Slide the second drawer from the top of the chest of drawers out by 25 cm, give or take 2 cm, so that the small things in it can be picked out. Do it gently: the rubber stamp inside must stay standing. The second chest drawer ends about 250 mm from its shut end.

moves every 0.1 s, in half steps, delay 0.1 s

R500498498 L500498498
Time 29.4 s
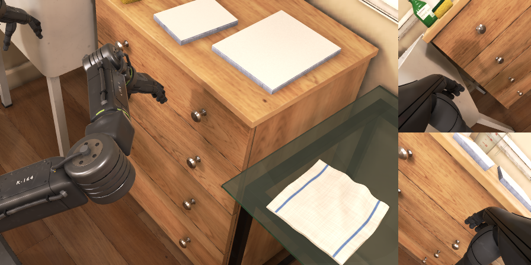C546 R479733497500600500576500565081t513490603i518589604m503590605r489590602l476588586e469685406 L396742561500600500424500435081t513510603i518411604m503410605r489410602l476412586e302704551

R501504496501498496500t500505501i500495501m500495500r500495500l500497502
R501510494501494490500
R503526490501488478500i500494501m500495500r500495500l500497502
R506544485501478464500t500504500i500496500m500495500r500495500l500496502
R509562481503470450500t500507501m500499500
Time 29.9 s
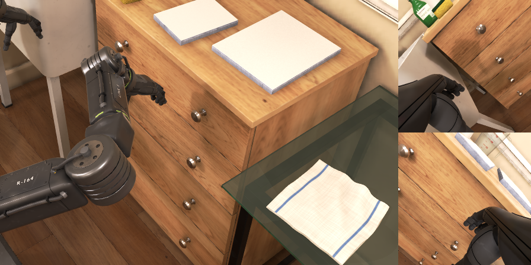C546 R480735497505600500575496567077t513494604i518583605m503585605r490585602l476585587e469686405 L396742561500600500424500435081t513510603i518411604m503410605r489410602l476412586e302703551

R513578476502462438500t500521501i500491501m500495500r500498500
R514588474503458432500t500506501i500497500m500498500
R514592472503454428500t500495499i500502500m500499500
R516594474503454428500e528590467
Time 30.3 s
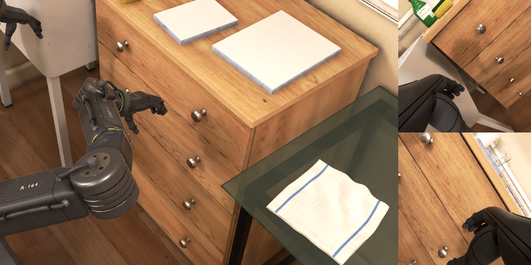C546 R483746493535594505557475579057t513509606i518576606m503580605r490581602l476582589e472691401 L396742561500600500424500435081t513510603i518411604m503410605r489410602l476412586e302703551

R518594474505452428500e525614461
R519594476506454426500e523634449
R523594475506454426500e512640443
R529594478504454424500e501632444 Le502498500
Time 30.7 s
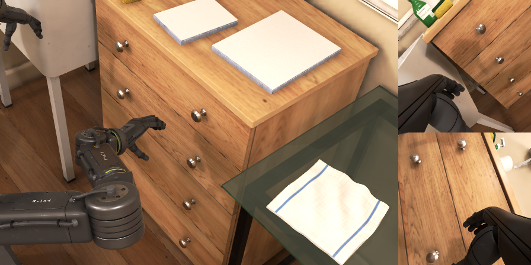C546 R487761490566573520521457588070t512498604i518581606m503581605r490581602l476582589e476707395 L396742561500600500424500435081t513510603i518411604m503410605r489410602l476412586e302704551

R533596478504454424500e492616453
R541594483504454424500e487604462
R546594488502454424500e488588486
R551584497501458428500e492568513
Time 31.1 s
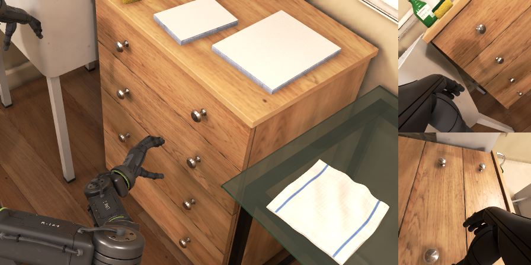C546 R493775488582540540480455587071t512498604i518581606m503581605r490581602l476582589e476727387 L396742561500600500424500435081t513510603i518411604m503410605r489410602l476412586e302703551

R552572505501460434500e497550536
R545548512501466446500 L498500500
R532528514501474460500
R521512513501484476500
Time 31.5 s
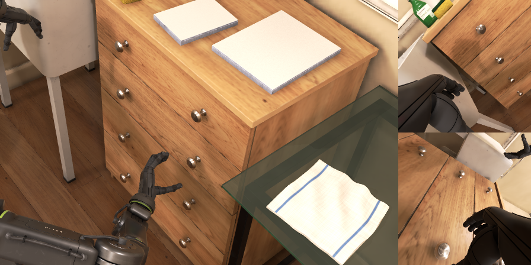C546 R501786489580509559446468578071t513498604i518581606m503581605r490581602l476582589e475736391 L396742561500600500424500435081t513510603i518411604m503410605r489410602l476412586e302703551

hold
R504500503
hold
hold
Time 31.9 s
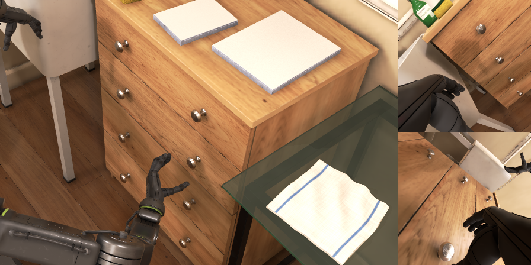C546 R504788491576500564438474574071t513498604i518581606m503581605r490581602l476582589e475738394 L396743561500600500424500435081t513510603i518411604m503410605r489410602l476412586e302703551

hold
hold
R500496498
hold
R498496498
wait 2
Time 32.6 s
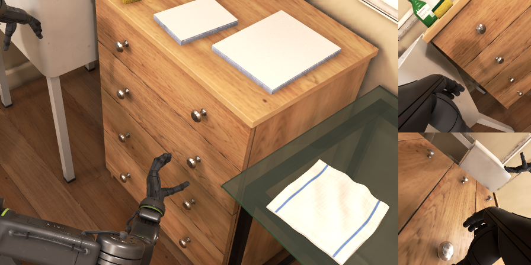C546 R504787491577500564438474574071t513498604i518581606m503581605r490581602l476582589e475738394 L396743561500600500424500435081t513510603i518411604m503410605r489410602l476412586e302703551

hold
R505498505t500504500i500498500m500497500r500497500
R515498512t500510500i500492500m500491500r500491500l501495502
R527498522t500505500i500490500m500489500r500490500l501492503
R537500529t500505500m500495500r500495500l500492502
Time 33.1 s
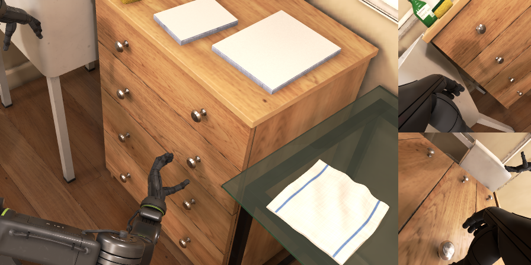C546 R505787492577500564438474574059t513504604i518576606m503575605r490576602l477579590e475738395 L396743561500600500424500435081t513510603i518411604m503410605r489410602l476412586e302703551

R544498536t500504500m500497500r500497500l500494501
R546498536t500506500i500500499r500498500
R538498531t501517498i500494499m500495499
R529498524t500503500i500498500m500499500
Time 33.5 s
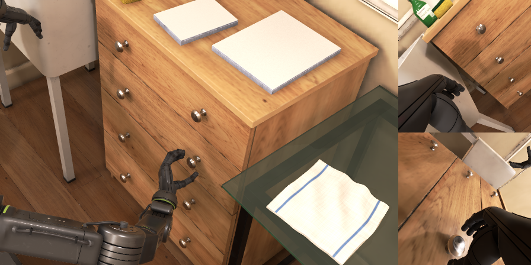C546 R512787497576500565438474574049t513509604i518570605m503571605r490571602l477572592e475739401 L396743561500600500424500435081t513510603i518411604m503410605r489410602l476412586e302703551

R516498514t500497500i500500501
Ri500502500
Ri500501500
Rt500498500
